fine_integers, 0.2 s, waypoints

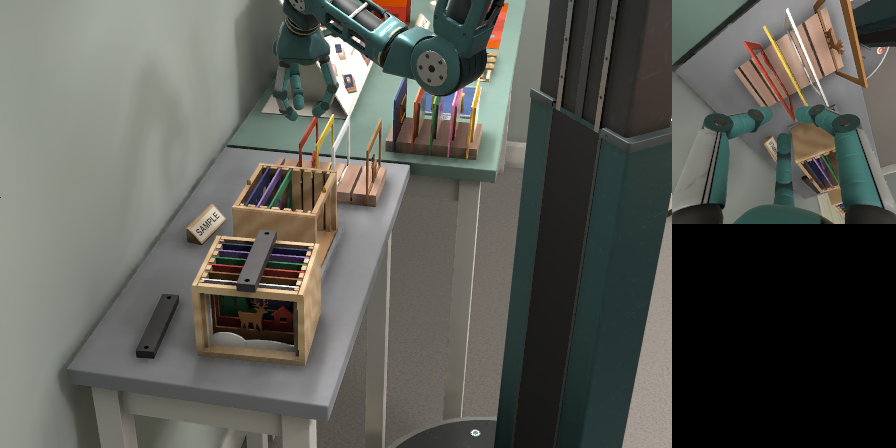R 212 -384 971, 0 1 -100, 17 99 1, 33, tips 0 -24 152, 21 12 152, -22 12 153. Base. Camera 897 1056 1673, -40 -76 -51, -89 46 0
21230,-38430,97093,-2678,-31268,-215,3260,0,-2444,15200,2114,1221,15214,-2160,1247,15265,0,0,0

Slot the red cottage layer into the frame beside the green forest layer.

19493,-40825,96213,-2684,-31300,23,3261,0,-2479,15193,2104,1195,15224,-2150,1241,15269,-3,0,-2
